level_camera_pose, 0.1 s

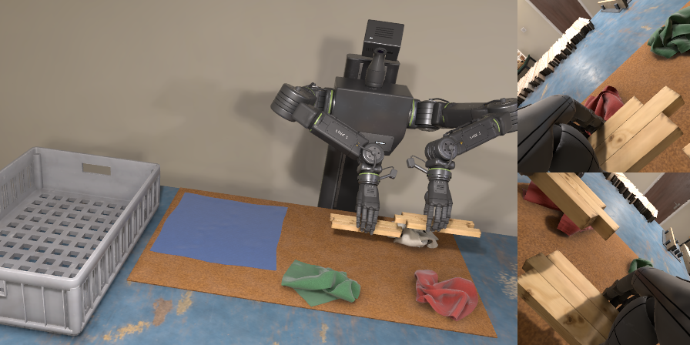R 400 744 1341, 0 100 0, -5 0 -100, 55, tips 13 6 105, 18 74 108, 3 72 105, -10 72 102, -23 73 92. L 543 680 1273, 0 100 0, 11 0 99, 56, tips 13 -6 105, 17 -76 108, 3 -73 106, -10 -74 103, -23 -75 92. Base. Camera 807, 4 41 91, 99 -10 0
R600686585500600500495500400055t500500500i500500500m500500500r500500500l500500500 L636670568500600500511500599056t500500500i500500500m500500500r500500500l500500500 B500500500

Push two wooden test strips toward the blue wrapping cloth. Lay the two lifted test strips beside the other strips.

R600686585500600500495500400040t500524497i499496500m500484497r501496500 L636670568500600500511500599041t499475496i500502500m501512498r501505500 B500490500
